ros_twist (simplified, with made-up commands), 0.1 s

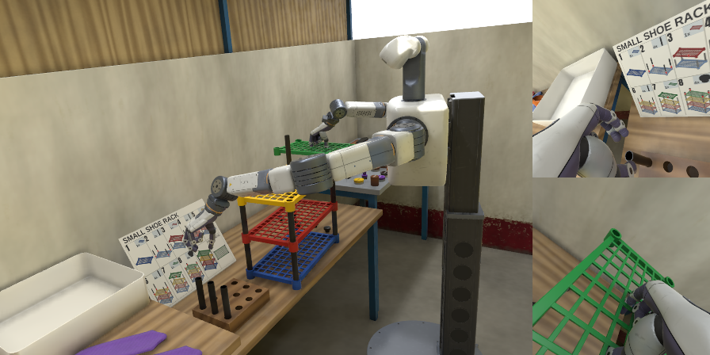R 483 -450 351, 0 0 -100, 96 -28 0, 33, tips 17 13 124, 16 76 125, 6 45 62, -10 43 56, -22 42 51. L 697 403 251, -1 -1 -100, -94 -33 1, 35, tips 15 -22 124, 24 -71 126, 7 -72 125, -10 -40 66, -21 -39 60. Base. Camera 50 1474 848, 33 -89 -30, -94 -32 -10

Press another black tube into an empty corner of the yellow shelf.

right_twist: {linear: {x: 0.000, y: 0.000, z: 0.000}, angular: {x: 0.00, y: 0.00, z: 0.00}}
right_gripper: {position: 0.018}
right_thumb: {thumb_x: 0.000, thumb_y: 0.000, thumb_z: 0.000}
right_index: {index_x: 0.000, index_y: 0.000, index_z: 0.000}
right_middle: {middle_x: 0.000, middle_y: 0.000, middle_z: 0.000}
right_ring: {ring_x: 0.000, ring_y: 0.000, ring_z: 0.000}
right_little: {little_x: 0.000, little_y: 0.000, little_z: 0.000}
left_twist: {linear: {x: 0.025, y: 0.108, z: -0.179}, angular: {x: 0.01, y: -0.05, z: 0.36}}
left_gripper: {position: 0.035}
left_thumb: {thumb_x: 0.000, thumb_y: 0.000, thumb_z: 0.000}
left_index: {index_x: 0.000, index_y: 0.000, index_z: 0.000}
left_middle: {middle_x: 0.000, middle_y: 0.000, middle_z: 0.000}
left_ring: {ring_x: 0.000, ring_y: 0.000, ring_z: 0.000}
left_little: {little_x: 0.000, little_y: 0.000, little_z: 0.000}
cmd_vel: {linear: {x: 0.000, y: 0.000}, angular: {z: 0.00}}
